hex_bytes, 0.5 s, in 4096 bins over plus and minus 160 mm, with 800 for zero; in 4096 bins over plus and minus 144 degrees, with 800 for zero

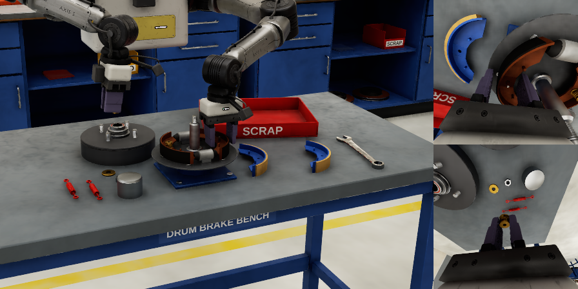R -238 493 1514, -13 99 -6, 40 0 -92, 17. L 19 602 1597, 0 100 0, -91 0 -41, 46. Base. Camera 682, 1 36 93, 100 -1 0

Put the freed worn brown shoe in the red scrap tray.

800800800800800800FFF8007F6801800800800FFF800800800
